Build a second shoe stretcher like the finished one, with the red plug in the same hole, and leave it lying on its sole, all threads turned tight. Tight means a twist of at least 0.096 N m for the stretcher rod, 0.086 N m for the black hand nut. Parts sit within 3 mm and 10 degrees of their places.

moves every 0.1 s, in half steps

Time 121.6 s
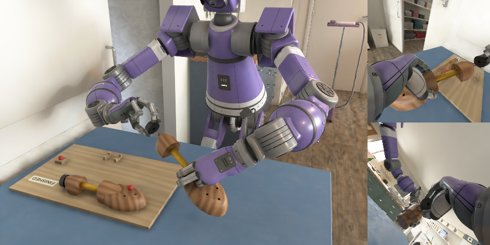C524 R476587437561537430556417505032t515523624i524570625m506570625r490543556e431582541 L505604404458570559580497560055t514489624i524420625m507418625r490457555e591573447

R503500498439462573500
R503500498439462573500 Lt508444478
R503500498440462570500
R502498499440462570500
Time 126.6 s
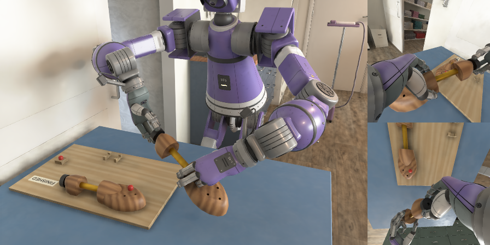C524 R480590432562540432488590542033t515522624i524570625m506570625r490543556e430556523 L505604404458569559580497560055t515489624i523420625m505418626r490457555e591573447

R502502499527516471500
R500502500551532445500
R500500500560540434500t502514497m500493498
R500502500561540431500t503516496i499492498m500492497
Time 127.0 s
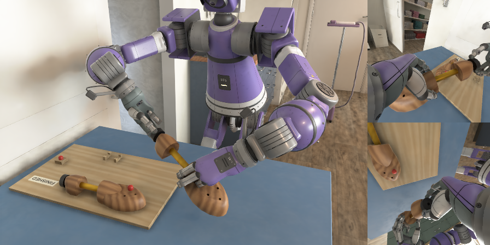C524 R480590431562541433527570566033t515523624i524570625m506571625r490543556e433559519 L505604404458569558580497560055t514489624i523420625m505418626r490457555e591573447

R500502500563540430500t503518496i498491498m500491497
R500502500563540430500t503519496i498490498m500490497
R500500500563542430500
R501500502561542431500
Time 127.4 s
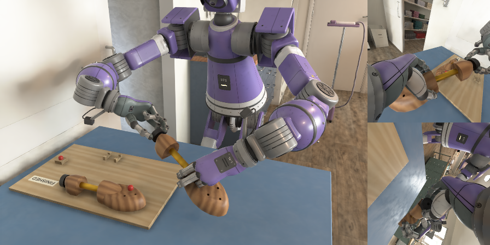C524 R480590431562540433571507570032t516523624i523570625m506570625r490543556e437567517 L505604403458570558580497560055t514489624i523420625m505418626r490457555e591573447

R501502502560540434500
R501502502563540430500
R500502500563542430500
R501502502561542431500
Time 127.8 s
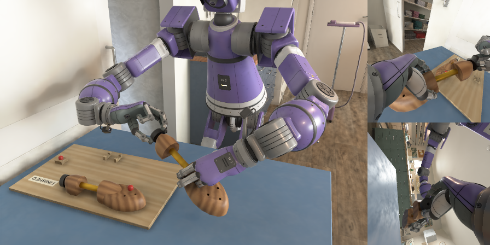C524 R480590431562541433574442534033t516523624i523570625m506570625r490543556e437578524 L505604403458570558580497560055t514489624i523420625m505418626r490457555e591573447

R501502502563542430500e489544566
R503500501561542431500
R503500501562542433500
R501500502560540434500t501520495
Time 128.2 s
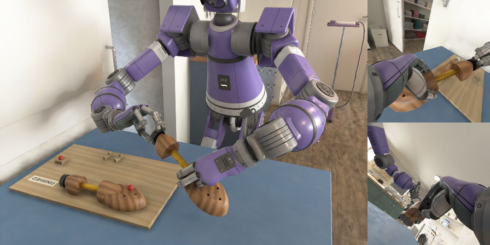C524 R480590431562540433536409478033t516522624i523570625m506570625r490543556e435586539 L505604404458569558580497560055t514489624i523420625m505418626r490457555e591573447

R503502501562542433500
R504502502562542433500
R504500502562542433500 Lt505444478m501528491
R503500501562542433500
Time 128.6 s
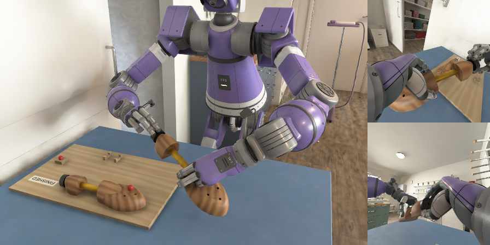C524 R480590431562540433477428435032t516522624i523569625m506570625r490543556e436592550 L505604404458569559580497560055t514489624i523420625m505418626r490457555e591573447

R503500501562540433500
R503500501556536439500t500515496i499493498m500494498
R503500501537524461500t500505499i500498499m500498499
Rt500499500i500501500m500501500
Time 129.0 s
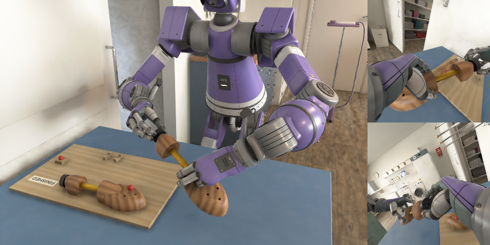C524 R480590432562540433437475427033t516521624i523569625m506570625r490543556e442599550 L505604404458569558580497561055t513489624i524420625m506418626r490457555e591573447

Ri500502500m500502500
Rt500499500i500503501m500502501
R500498500t500499500i500503500m500503500
Rt500496500i500506500m500506500r500499501
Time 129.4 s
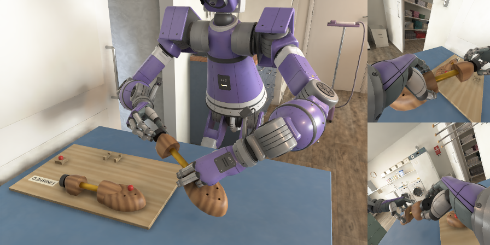C524 R480590432562540433437476427039t516518625i524572625m506572625r490543556e442599550 L505604404458570558580497560055t513489624i524420625m506418626r490457555e591573447

R500498500500500500500t500495500i500506500m500506500r500499505
Rr500499505 Lt508444478
Rt499498499r500499505
R500500500496498505500t499498499i500502500m500502500r500499505 L502498499501502502500
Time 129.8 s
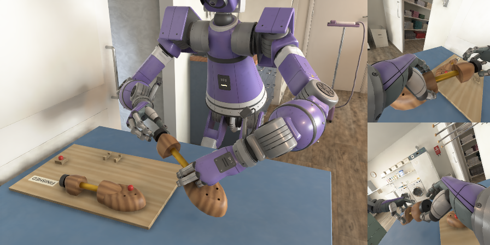C524 R480590432562540433436476427050t516513625i524578625m506578625r490542561e442599550 L505604404458570558580497560055t512489624i524420625m507417626r490457555e591573447

R500500500474482530500t499498500i500504500m500504500r500499504
R500500500448466556500t500498500m500504500r500499503
R498500501436458568500 L498496501500500500500
R498500501436458571500
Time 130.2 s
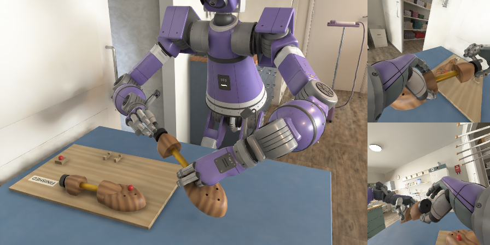C524 R480590431562540433468435431056t515511624i524582625m506582625r490540565e437593551 L505604404458569559580497560055t512489624i524420625m507417626r490457555e591573447

R498500501436458571500e482468467 Lt510444478
R499502503434456572500 L502498499
R501502502437456570500
R500498500437458570500
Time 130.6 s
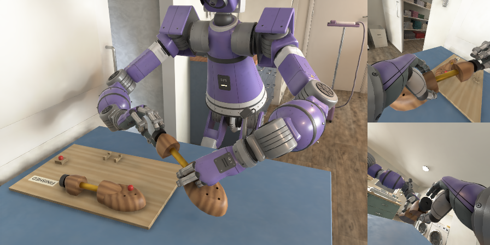C524 R480590432562540432522409465056t515511624i524582625m506582625r490540566e435587541 L505604404458569559580497560055t514489624i524420625m507418626r490457555e591573447

R500500500437458570500
R500500500437458570500
R500498500437458570500
R502496499437456572500
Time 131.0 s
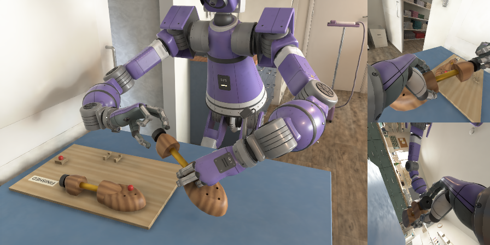C524 R480591431562540432572436528056t515511624i524582625m506582625r490540566e436579526 L505604404459569559580497560055t514489624i524420625m507418626r490457555e591573447

R503498501437456572500
R501498502437458572500
R500498500437458572500
R500496500439458569500
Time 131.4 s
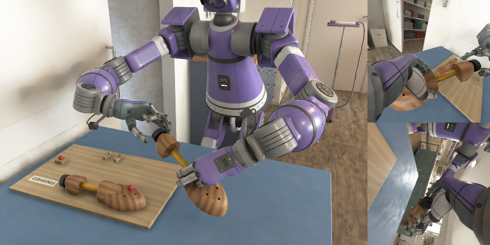C524 R480590431562540432575494566056t515511624i524582625m506582625r490540566e437568518 L505604404458569559580497560055t514489624i524420625m507418626r490457555e591573447

R500496500437458570500
R500498500437460570500
R500498500437458572500
R501498502438458571500e478464518
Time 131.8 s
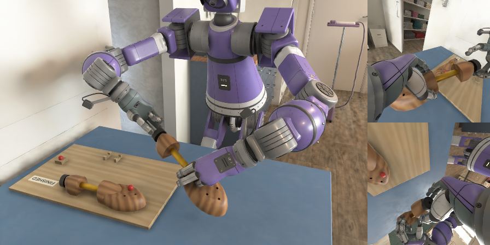C524 R480590431562540433530567568056t515511624i524582625m506582625r490540566e434560518 L505604404458569559580497560055t514489624i524420625m507418626r490457555e591573447

R501498502436458571500
R499500503436458571500
R498500501437458570500
R500498500437460570500
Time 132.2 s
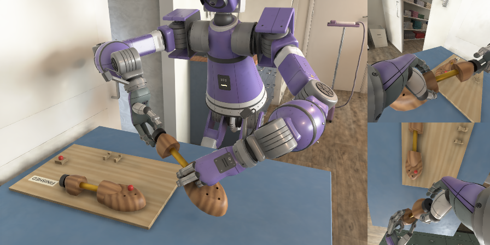C524 R480590432562541433469591526056t515511624i524582625m506582625r490540566e429555524 L505604404458569559580497560055t514489624i524420625m507418626r490457555e591573447

R501498502437460570500
R501498502436460568500 Lt509443478
R500500500436460568500
R500500500441462565500
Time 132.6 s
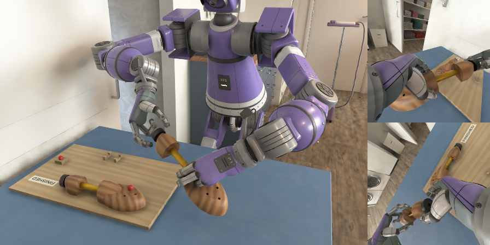C524 R480590432562540433427562470056t515511624i524582625m506582625r490540566e425557532 L505604404458569559580497560055t515489624i524420625m507418626r490457555e591573447

R501500502463476542500e493512523
R500500500487492513500
hold
hold
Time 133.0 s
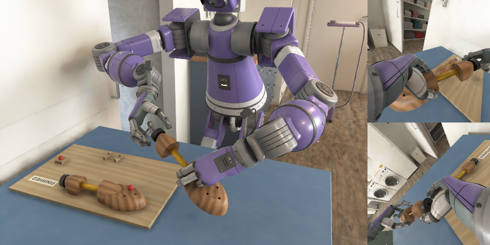C524 R480590432563541433422541452056t515511624i524582625m506582625r490540566e424559535 L505604404458569559580497560055t515489624i524420625m507418626r490457555e591573447

R498500501
hold
R498498501
hold
R498500501
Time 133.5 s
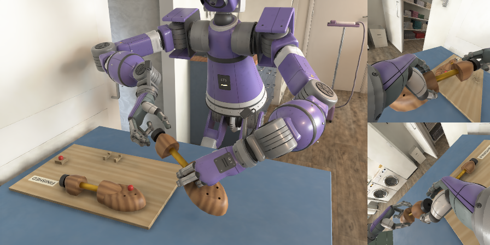C524 R480590432562540433422541453056t515511624i524582625m506582625r490540566e424559535 L505604404458569559580497560055t515489624i524420625m507418626r490457555e591573447

hold
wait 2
R501500502497502499500t500506500i500495500m500495500
R502502503494504499500
R500504504493504497500i500495500m500495500
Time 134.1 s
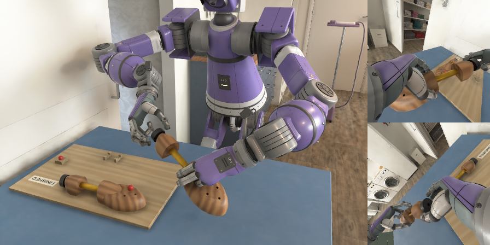C524 R480590432562539431422541453049t515515624i524578625m506579625r490540566e424560535 L505604404458569559580497560055t515489624i524420625m507418626r490457555e591573447

R499502503493504497500t500505500i500498500m500498500
Rt500501500
Rt500505500i500497500m500498500
Rt500499500i500499500m500499500
Rt500504500i500495500m500495500
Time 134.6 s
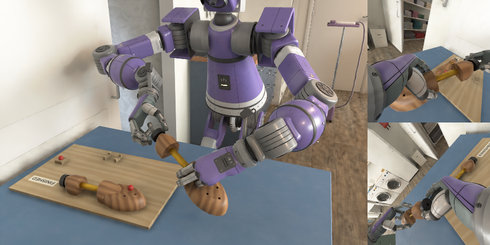C524 R480590432561536429421541453041t515519624i524575625m506575625r490540566e425562536 L505604404458569559580497560055t515489624i524420625m507418626r490457555e591573447

Rt500504500i500495500
Rt500504500i500495500m500495500
Rt500499500i500494500m500495500
Rt500501500i500499500m499500500
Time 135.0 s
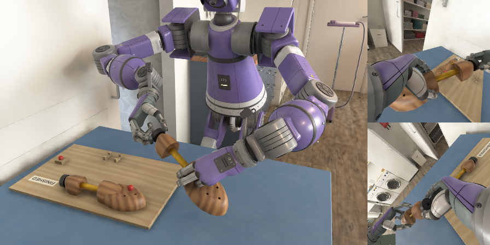C524 R480590432561536429422541453035t515520624i524570626m506571625r490540566e425562536 L505604404458569559580497560055t515489624i524420625m507418626r490457555e591573447

Rt500509499i500496499m500498499r500500499
Rt501518496i499494498m500496498r500500497
Rt502521495i499491497m500491497
R500500500514510482500i499490497r500500497
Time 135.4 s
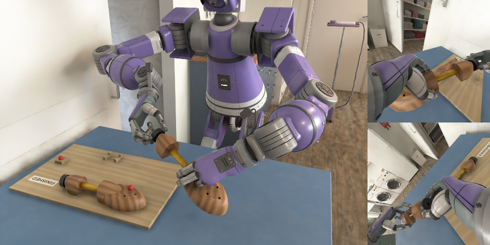C524 R480590432561536429422541453033t515523624i524570625m506571625r490540563e425562536 L505604404458569559580497560055t516489624i524420625m507418626r490457555e591573447

R500500500540526451500t502519495i498488497m500490497r500500497
R500500500560536430500i498489498
R500500500564538425500r500500497
R500498500566538421500e510482468
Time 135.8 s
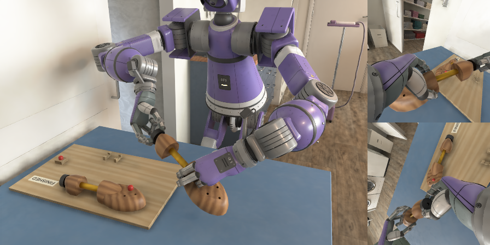C524 R480590432560536429444583494032t515523624i524570625m506570625r490540560e426558531 L505604404459569559580497560055t516489624i524420625m507418625r490457555e591573447

R500500500565538422500r500501497
R500498500566540421500
R501500502566538421500 Lt506443478m499527492
R503500501566538421500t502520495r500501499
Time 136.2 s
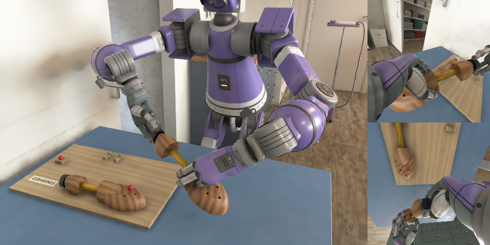C524 R480590432560536429497590543032t515523624i524570626m506570625r490541557e429559524 L505604404458569559580497560055t516489624i524420625m507418625r490457555e591573447

R502500499564538425500
R500500500564538425500
R501500502563538423500r500501499
R500500500563538423500
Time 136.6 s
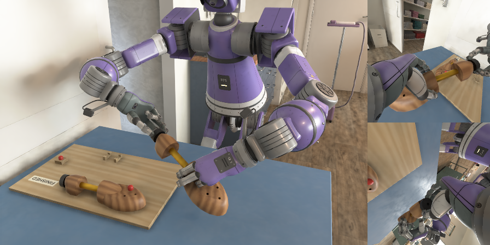C524 R480590432561536429561536571032t515523624i524570626m506570625r490542556e434565520 L505604404458569559580497560055t515489624i524420625m506418626r490457555e591573447

R500500500563540423500
R500500500561540424500
R499502503563538423500
R501502502563538423500
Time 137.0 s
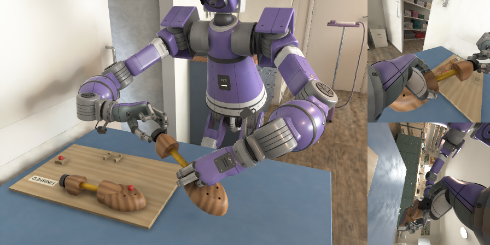C524 R480590432561536429579461548032t515523624i524570626m506570625r490543556e436576524 L505604404458569559580497560055t515489624i524420625m506418626r490457555e591573447

R500500500562540426500
R500500500564540425500e495546564
R501502502565540422500
R501500502565540422500
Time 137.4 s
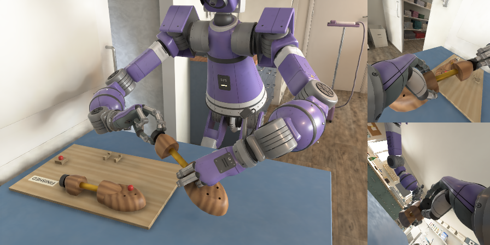C524 R480590432561536429552415501032t515523624i524570626m506570625r490543556e436587537 L505604404458569559580497560055t515489624i524420625m506418626r490457555e591573447

R501500502564540425500
R502500503564540425500
R502500503563540423500
R501500502563540423500
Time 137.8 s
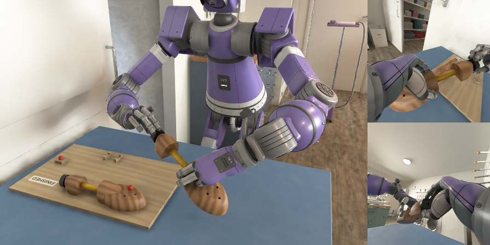C524 R480590432561536429492414449032t515523624i524570626m506570625r490543556e438595550 L505604404458569559580497560055t515489624i524420625m506418626r490457555e591573447

R503500501564538425500
R503500501566540424500 Lt505444478
R503500501566540424500e570552480
R501500502550532440500t501510498i499494499m500495499
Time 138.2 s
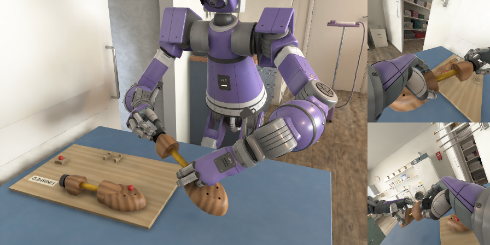C524 R480591432561536430432478430032t515523624i524570626m506570625r490543556e451606552 L505604404458569559580497560055t514489624i524420625m506418626r490457555e591573447

R500498500522516475500t500501500i500500501m500500501
Rt500499500i500501500m500501500
Rt500499500i500502500m500502500
Rt500499499i500502499m500502499
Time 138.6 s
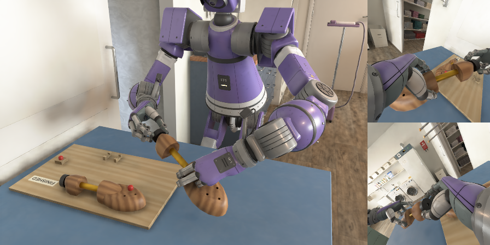C524 R480590432560536429426493433037t515520624i524572626m506572625r490543556e454608549 L505604404458569559580497560055t514489624i524420625m506418626r490457555e591573447

Rt500498500i500503500m500503500
Rt500494500i500507500m500506500r500499504
Rt500494500r500498506
Rt500496500r500498508
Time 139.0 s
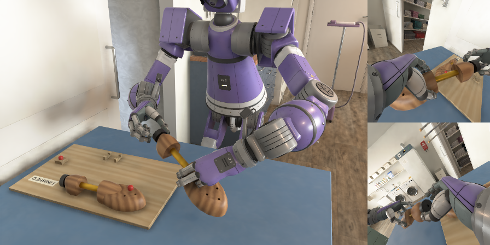C524 R480590432560536429426493433049t515515624i524578626m506578625r490541560e454608549 L505604404458569559580497560055t512489624i524420625m506417626r490457555e591573447

Rt500499500
R500500500486490516500t500497500i500504499m500504500r500500504 Lt509444478
R500500500462476545500i500504500m500504500r500500502
R498500501444468565500
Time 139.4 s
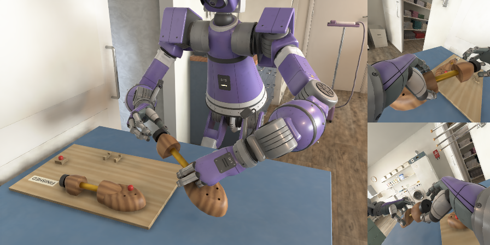C524 R480590432561536429438465430055t515512624i524582625m506581625r490541565e450606552 L505604404458569559580497560055t513489624i524420625m506417626r490457555e591573447

R498500501438464574500
R499500503438462574500
R499500503438462574500
R498500501438462574500e467454459
